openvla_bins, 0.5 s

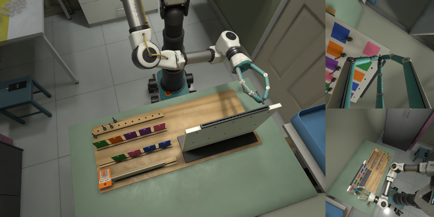R 359 -36 712, 28 86 -43, -3 -44 -90, 10, tips 0 -11 199, 11 5 199, -9 6 199. Base. Camera 889, -4 -44 -90

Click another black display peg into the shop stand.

132 137 123 131 130 133 0 128 128 128 128 128 128 128 128 128 128 128 128
